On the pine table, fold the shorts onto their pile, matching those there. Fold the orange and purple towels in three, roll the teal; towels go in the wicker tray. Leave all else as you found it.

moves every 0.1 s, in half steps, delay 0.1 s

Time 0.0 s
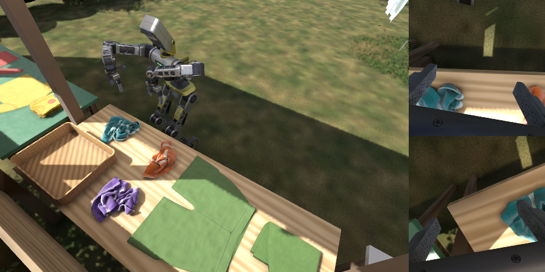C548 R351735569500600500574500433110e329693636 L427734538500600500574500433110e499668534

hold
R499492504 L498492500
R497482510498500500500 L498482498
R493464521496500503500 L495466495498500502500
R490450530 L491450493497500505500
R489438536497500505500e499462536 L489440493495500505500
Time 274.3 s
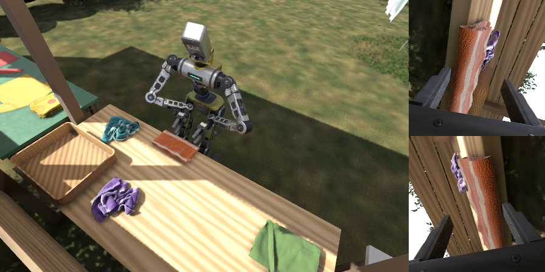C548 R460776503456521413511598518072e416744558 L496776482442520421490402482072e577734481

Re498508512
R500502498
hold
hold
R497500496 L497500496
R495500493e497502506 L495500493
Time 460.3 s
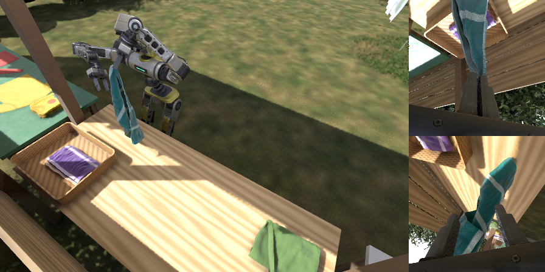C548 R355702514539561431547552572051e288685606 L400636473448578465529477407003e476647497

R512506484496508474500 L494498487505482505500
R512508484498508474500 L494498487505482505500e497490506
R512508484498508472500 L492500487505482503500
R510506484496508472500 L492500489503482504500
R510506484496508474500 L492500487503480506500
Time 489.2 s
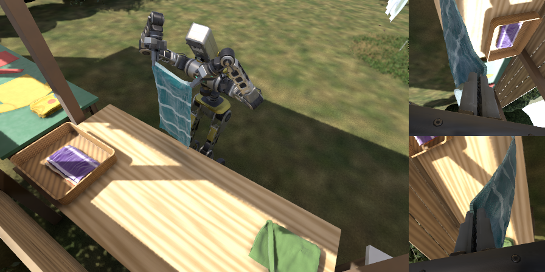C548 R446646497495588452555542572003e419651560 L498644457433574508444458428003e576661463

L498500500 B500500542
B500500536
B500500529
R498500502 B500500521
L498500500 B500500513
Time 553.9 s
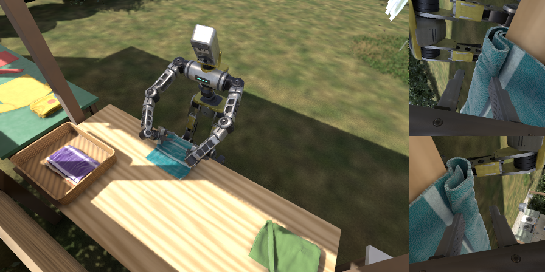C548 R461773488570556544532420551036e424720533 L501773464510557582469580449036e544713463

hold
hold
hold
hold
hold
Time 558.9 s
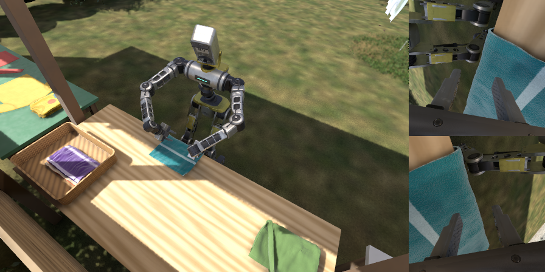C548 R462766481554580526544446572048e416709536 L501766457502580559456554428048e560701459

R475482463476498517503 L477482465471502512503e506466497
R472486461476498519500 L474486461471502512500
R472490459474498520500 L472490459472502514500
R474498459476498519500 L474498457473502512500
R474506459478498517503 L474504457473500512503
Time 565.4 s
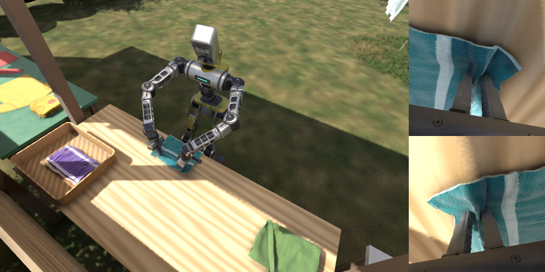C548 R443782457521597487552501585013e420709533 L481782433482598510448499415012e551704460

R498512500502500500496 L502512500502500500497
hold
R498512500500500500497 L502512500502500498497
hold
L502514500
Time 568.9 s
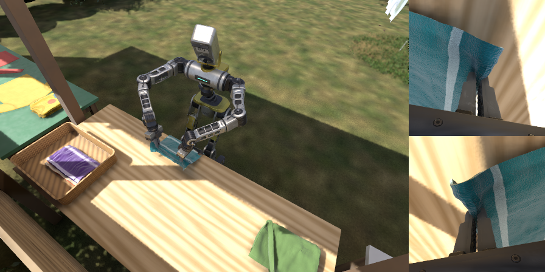C548 R441758456514596476552513585004e413697537 L481758431475597500448486416005e560690458

R496472499495500505500e495476505 L499472496494500503500e512480502
R496480499496500503500 L500482498496500503500
L502490498
L502498498498500500500
R500500500
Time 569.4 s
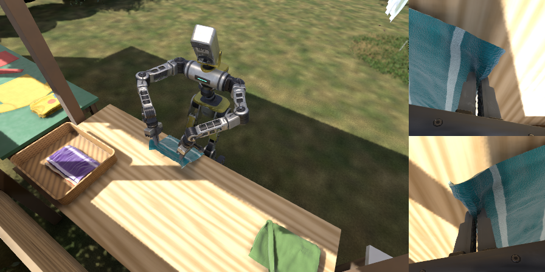C548 R441754455513596473551517584004e412694538 L481754431473596497448483416005e561688459

hold
hold
hold
R498502500
hold
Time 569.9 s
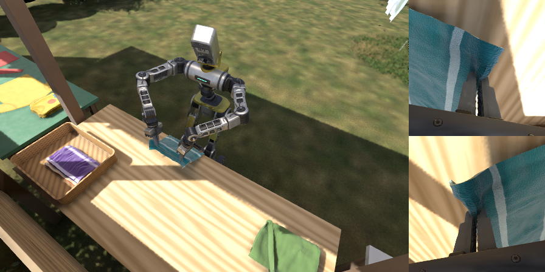C548 R441754455513596473551517584004e412694538 L481754431473596497448483416005e561687459

hold
hold
hold
hold
hold
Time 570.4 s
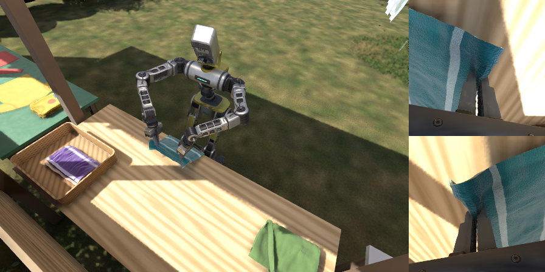C548 R441754455513596473551517584004e412694538 L481754431473596497448483416005e561687459

hold
hold
hold
hold
hold
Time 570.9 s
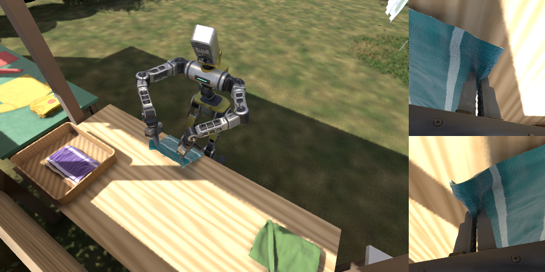C548 R441754455513596473551517584004e412694538 L481754431473596497448483416005e561687459

hold
hold
hold
hold
hold
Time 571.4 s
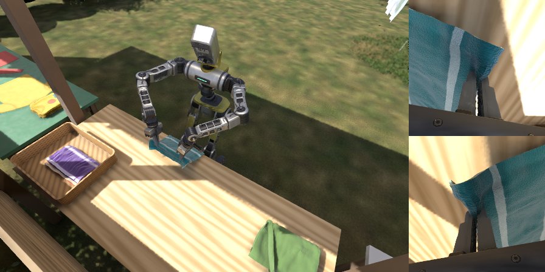C548 R441754455513596473551517584004e412694538 L481754431473596497448483416005e561688459

hold
hold
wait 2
R498492498496500503500 L500492498496500501500
R497480496493500505500 L499480496492500503500
R495466495489500508500 L499466492489500506500
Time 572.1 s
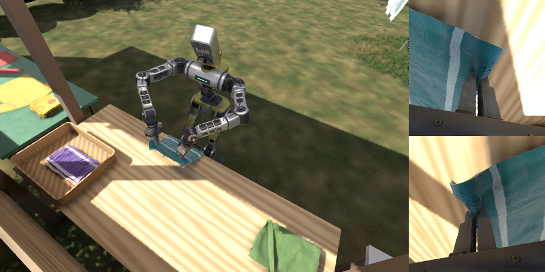C548 R441753455512595472551519584004e411693539 L480753430473596495448481416005e562686459

R493456493487500508500 L497458492487500508500
R493450491485500510500 L494450489485500510500
R492446489483500510500 L494446487483500510500
R490444487481500511500 L494444485481500511500e519472505
R490444485481500511500 L492444485482500513500e517472506
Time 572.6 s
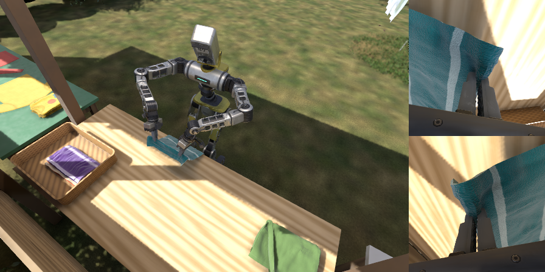C548 R439740452504591459549534580004e409687542 L479740428465592483451466420005e567681460

R490446485481500511500 L492444483484500512500
R490446483483500510500 L491446481483500510500
R488446484483500510500e499472508 L489448481481500511500
R487446482481500511500 L489448481481500511500
R487448482481500511500 L489446481481500511500
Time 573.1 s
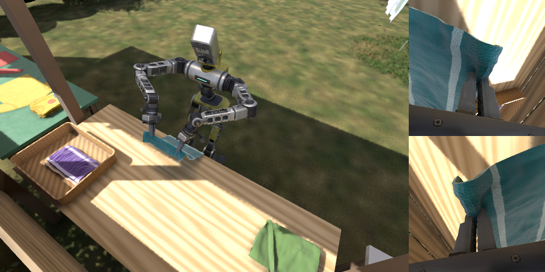C548 R437726448496583445545551574004e408680544 L476726424455584469455449427005e571676461

R485448482481500511500 L489446481481500511500
R487448482481500511500 L489450479483500510500
R487450482483500510500 L489450479484500512500e507484505
R487450480483500510500 L489448477484500512500
R487448478483500510500 L489448477483500510500
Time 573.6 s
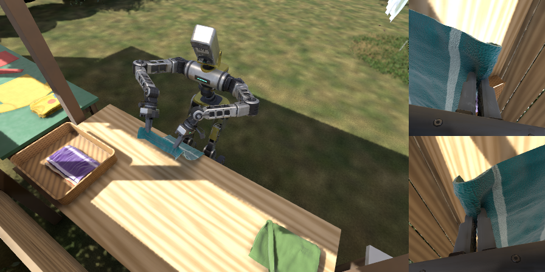C548 R433712443489573432539566564004e408676545 L473712419447573457461434436005e572673462

R485448476483500510500 L489448475483500508500
R485448476483500508500 L486448474483500508500
R482448474485500508500e508482497 L484448472485500510500
R482448472485500510500e510482497 L484448470485500510500
R480448470483500510500e509486495 L483448468483500510500
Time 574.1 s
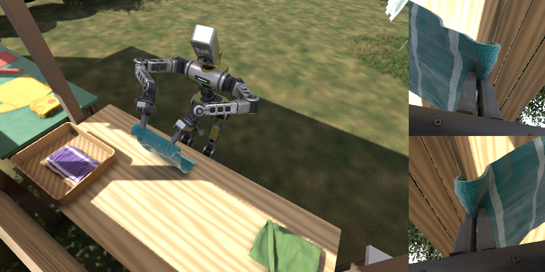C548 R429698437484561422533577554004e410673545 L469698412441561448467422446005e570670462

R479452469483500508500 L481450468483500510500
R477454467485500508500 L479452467485500510500
R477456467485500510500 L481456464485500510500
R479458465483500510500 L481460462483500510500e480492501
R479462465483500510500 L481464462483500508500
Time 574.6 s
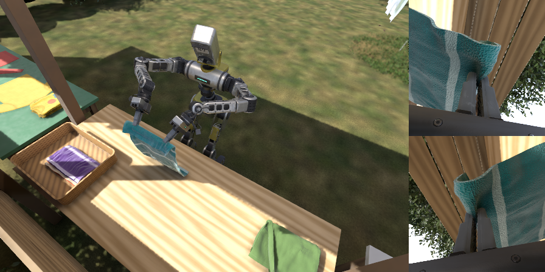C548 R424686428480548415526587543004e413671542 L464686404435548441474413458005e566669463

R477468465483500510500 L479466463483500508500
R475472463483500508500 L479472463485498510500
R474474461485500508500 L478476461485498510500
R474476459485500510500 L476476459483500510500
R474478457483502510500 L476478455483500508500
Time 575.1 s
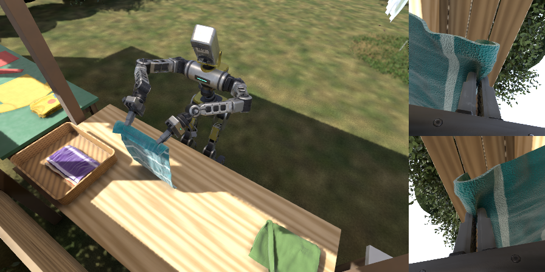C548 R419678419477535409519593531004e416672538 L459678395432535436481407469005e560670462

R472478455483502510500 L473478453483498508500
R469480454483500508500 L471480453485498510500
R469484454485500508500 L471482452485500510500
R471486453485500508500 L473486453485500510500
R474488457487500508500 L476486457485500508500
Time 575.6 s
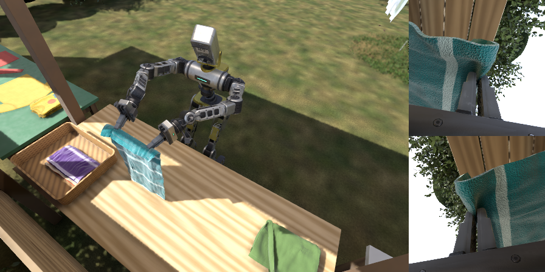C548 R411672406475519405510598517004e426676528 L451672382429519432490402484005e544675463

R479492467489500508500 L479490465489500506500
R485496476491502505500 L486496474493498505500
R490500487 L494500485
hold
hold
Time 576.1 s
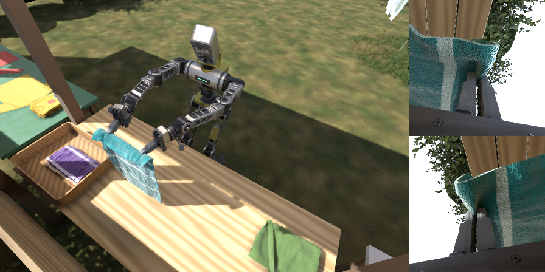C548 R407671400474511404506599509004e436679522 L447670375429511430494401491005e533679466

hold
hold
hold
hold
hold
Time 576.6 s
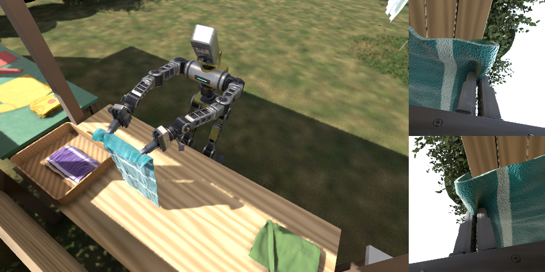C548 R407671400474511404506599509004e436679522 L447670375429511430494401491005e533679466

hold
hold
hold
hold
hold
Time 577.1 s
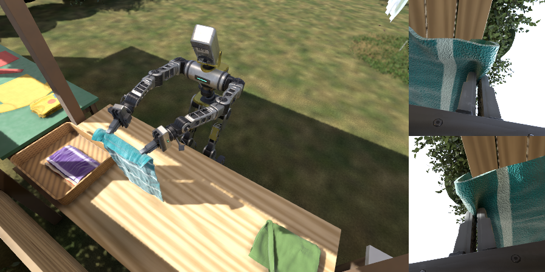C548 R407671400474511404506599509004e436679522 L447670375429511430494401491005e533679466

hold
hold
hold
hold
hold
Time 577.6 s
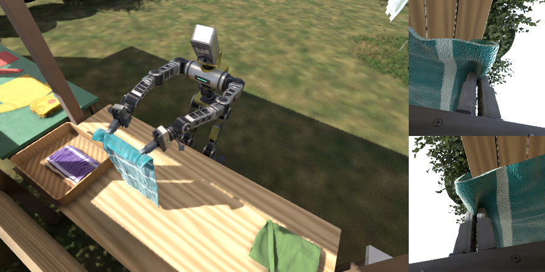C548 R407671400474511404506599509004e436679522 L447670375429511430494401491005e533679466

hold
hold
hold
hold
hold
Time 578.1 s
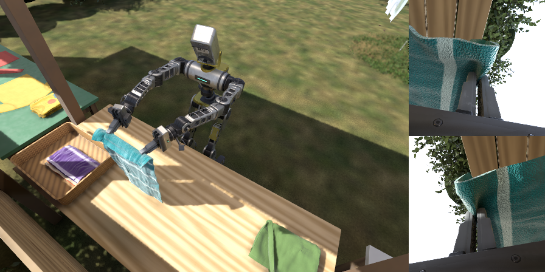C548 R407671400474511404506599509004e436679522 L447670375429511430494401491005e533679466

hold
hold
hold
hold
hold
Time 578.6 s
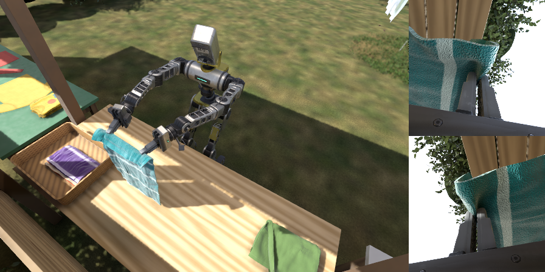C548 R407671400474511404506599509004e436679522 L447670375429511430494401491005e533679466

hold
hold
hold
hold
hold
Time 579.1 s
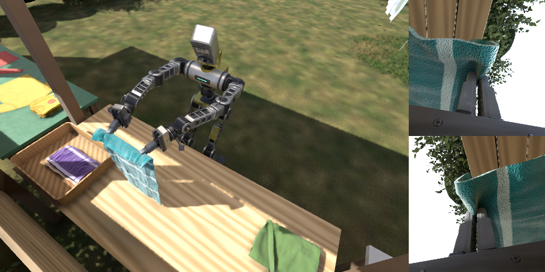C548 R407671400474511404506599509004e436679522 L447670375429511430494401491005e533679466

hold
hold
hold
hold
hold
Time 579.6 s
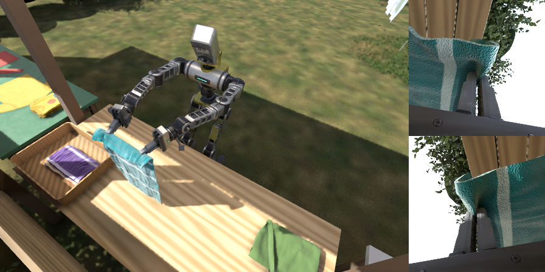C548 R407671400474511404506599509004e436679522 L447670375429511430494401491005e533679466

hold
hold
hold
R500508502 L502508500
R501518504502500500500 L503518504502500498500
